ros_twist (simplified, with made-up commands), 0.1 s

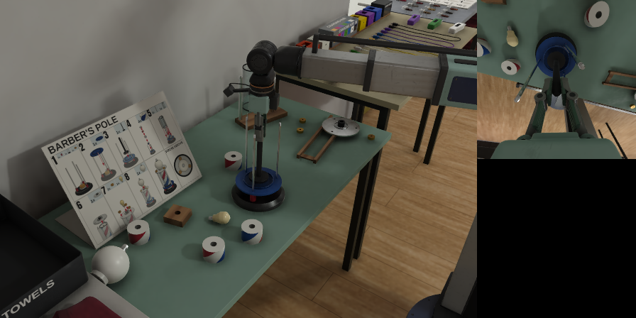R 290 -693 220, -1 0 -100, -94 -33 1, 15. Base. Camera 1225 -81 893, -67 -49 -56, -59 80 0

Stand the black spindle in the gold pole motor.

twist: {linear: {x: 0.000, y: 0.000, z: 0.000}, angular: {x: 0.00, y: 0.00, z: 0.00}}
gripper: {position: 0.008}
cmd_vel: {linear: {x: 0.000, y: 0.000}, angular: {z: 0.00}}
